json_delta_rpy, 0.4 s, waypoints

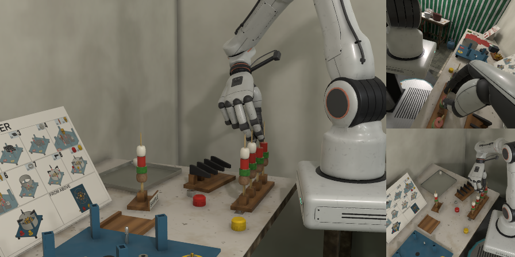R 291 -229 175, -31 9 -95, 26 97 1, 12, tips 22 50 176, 33 82 178, 9 85 177, -14 58 86, -30 57 78. Base. Camera 278 1291 522, 13 -97 -21, -99 -13 0

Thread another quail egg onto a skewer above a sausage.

{"arm": {"position": {"x": -0.3, "y": 0.0, "z": -2.0}, "rotation": {"roll": -0.3, "pitch": -0.3, "yaw": 0.1}, "grip": 0.12, "thumb": {"thumb_x": 0.0, "thumb_y": -3.5, "thumb_z": 0.3}, "index": {"index_x": 0.0, "index_y": 3.1, "index_z": 0.0}, "middle": {"middle_x": 0.0, "middle_y": 2.0, "middle_z": -0.1}, "ring": {"ring_x": -0.2, "ring_y": -0.2, "ring_z": 0.6}, "little": {"little_x": 0.3, "little_y": 0.0, "little_z": 0.3}}, "base": {"forward": -0.1, "left": 0.0, "turn_left": 0.0}}
